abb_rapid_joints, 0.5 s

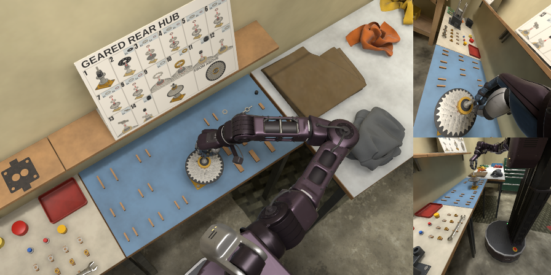R joints 37 80 -38 133 79 -59 8, 387 -212 996, 0 0 -100, 74 67 0, 9, tips 13 27 105, 20 48 105, 5 48 105, -9 35 48, -18 35 44. Torso joints 686. Base. Camera 16 119 2256, 30 -26 -92, -67 -74 -1
MoveAbsJ [37.2,79.6,-37.7,133.4,78.7,-59.0,8.5], vmax, fine, tool0;
g_MoveTo 8.8;
Set_thumb [12.9,26.8,105.1];
Set_index [20.1,47.9,105.4];
Set_middle [4.7,48.4,105.3];
Set_ring [-8.6,35.4,47.9];
Set_little [-18.1,34.6,43.6];
Set_torso [685.6];
Set_base [0.0,0.0,0.0];

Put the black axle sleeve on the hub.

MoveAbsJ [37.7,75.7,-38.8,130.9,80.1,-60.1,1.8], vmax, fine, tool0;
g_MoveTo 0.0;
Set_thumb [14.8,36.7,102.2];
Set_index [19.4,42.9,103.7];
Set_middle [4.6,45.2,103.8];
Set_ring [-8.7,35.6,47.6];
Set_little [-17.6,33.8,44.2];
